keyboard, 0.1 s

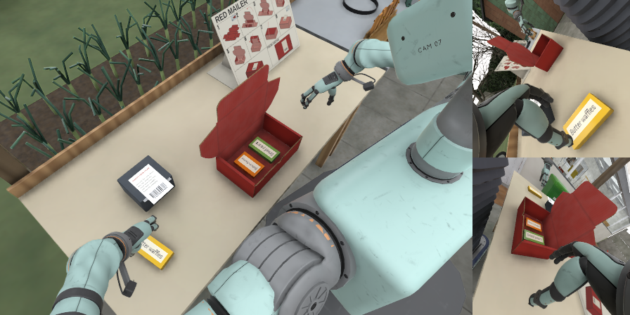R 283 687 654, -2 100 0, -99 -2 -17, 70, tips 13 -2 104, 18 81 106, 3 81 105. L -215 725 216, -18 98 12, -54 0 -84, 66, tips 13 0 105, 18 -78 105, 4 -79 105. Base. Camera 829, 2 84 54, 100 -3 0

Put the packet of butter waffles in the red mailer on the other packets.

R> x1 L> a1 f14 z8 middle 0 -1 0
